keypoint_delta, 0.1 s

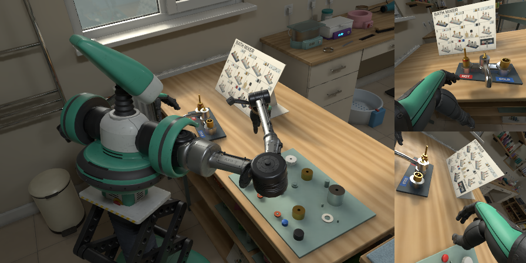R 161 781 1094, -1 100 1, 22 -1 98, 33, tips 14 23 124, 24 71 126, 7 70 125, -10 40 66, -22 39 60. L -219 853 1363, 36 89 -29, -70 5 -72, 96, tips 15 12 123, 21 -106 124, 4 -106 125, -13 -107 122, -28 -104 102. Base. Camera 927, -6 58 81, 100 10 0

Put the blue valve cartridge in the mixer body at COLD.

R534506454493499495506500501t500500500i500501500m500500500r500500500l500500500 L500500500500500500500500500 B500500500
